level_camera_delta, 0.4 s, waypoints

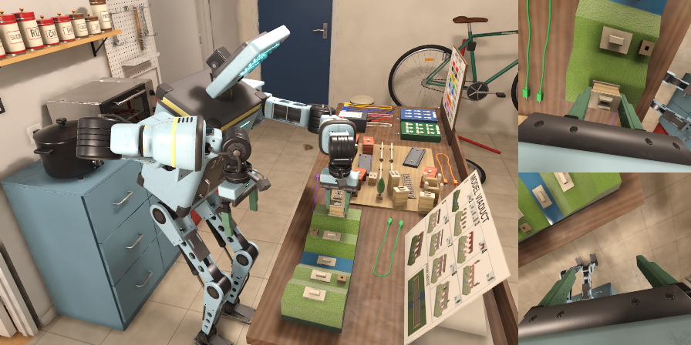R -72 572 802, 0 100 0, -50 0 -87, 110. L 220 690 1014, 0 100 0, -94 0 33, 46. Base. Camera 788, -2 48 88, 100 5 0

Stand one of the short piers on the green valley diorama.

R500500500 L500501500500500500515
